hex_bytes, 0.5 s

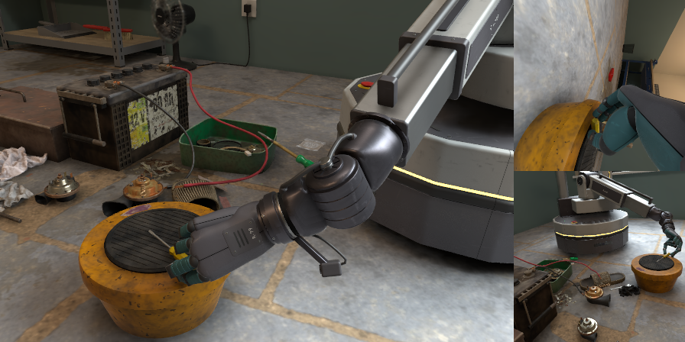R -78 377 460, -55 62 56, -72 0 -70, 24, tips 15 28 122, 24 67 123, 7 67 123, -8 31 78, -18 32 70. Camera 517, 1 45 89, 100 -3 0

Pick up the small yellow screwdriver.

8147FE80B800800800BDC800800800800800800800800800800800800800800800
